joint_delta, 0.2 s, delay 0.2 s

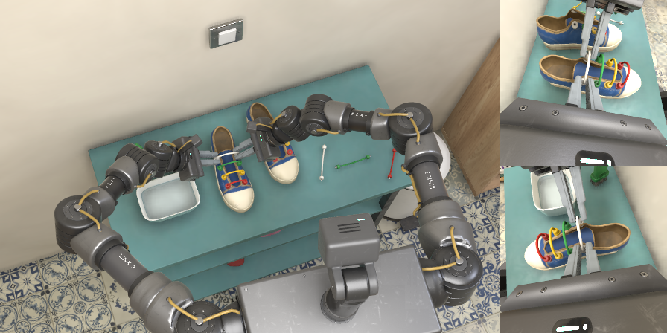R joints 78 13 -104 75 -31 8 57, 583 59 892, 8 68 -73, 99 5 15, 10. L joints 77 39 -105 86 -25 18 48, 581 131 894, 13 -74 -66, -99 -3 -16, 10. Torso joints 780. Base. Camera -174 261 2674, 37 -11 -92, -23 -97 3

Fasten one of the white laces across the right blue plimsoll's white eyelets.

R499499502500499501501490 L500499501504499496501490 T498 B500500500
